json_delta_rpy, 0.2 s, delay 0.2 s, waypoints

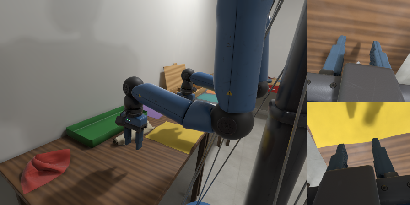R 311 -211 101, 0 1 -100, 100 0 0, 44. L 347 204 101, 0 1 -100, -100 0 0, 44. Base. Camera -2 626 456, 50 -80 -32, -84 -54 4

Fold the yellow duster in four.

{"right": {"position": {"x": 0.7, "y": -9.8, "z": 0.0}, "rotation": {"roll": -0.4, "pitch": 0.0, "yaw": 0.0}}, "left": {"position": {"x": -0.1, "y": 0.2, "z": -0.1}}, "base": {"forward": -0.7, "left": -0.3, "turn_left": 0.0}}
